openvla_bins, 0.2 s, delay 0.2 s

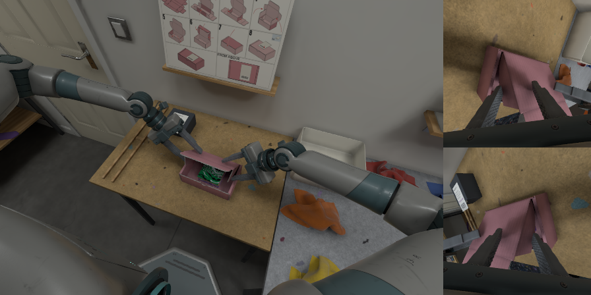R 33 80 755, -60 22 77, 45 88 10, 65. L -116 26 791, 59 64 49, 81 -43 -40, 65. Base. Camera 791, 1 -58 -82

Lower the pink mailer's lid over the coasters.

128 128 128 128 128 128 129 128 128 128 128 128 128 128 128 128 128
